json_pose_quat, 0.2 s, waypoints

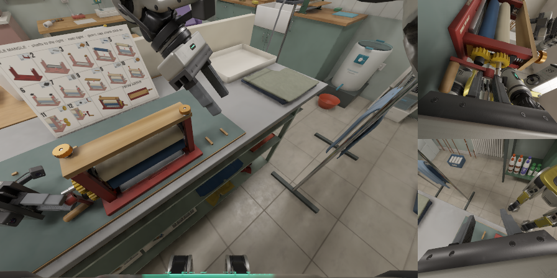R 388 -21 1119, -19 -62 -76, -95 30 0, 56. L 221 315 971, -1 -100 -2, 1 -2 100, 23. Base. Head 0 50. Camera 117 0 1311, 64 0 -77, 0 -100 0
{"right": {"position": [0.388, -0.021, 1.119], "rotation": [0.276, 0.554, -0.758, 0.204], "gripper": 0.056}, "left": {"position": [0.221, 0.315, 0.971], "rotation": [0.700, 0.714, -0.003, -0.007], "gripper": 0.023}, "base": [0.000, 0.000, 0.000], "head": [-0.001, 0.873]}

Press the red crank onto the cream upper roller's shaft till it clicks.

{"right": {"position": [0.387, -0.021, 1.119]}, "left": {"position": [0.217, 0.320, 0.971], "gripper": 0.000}}
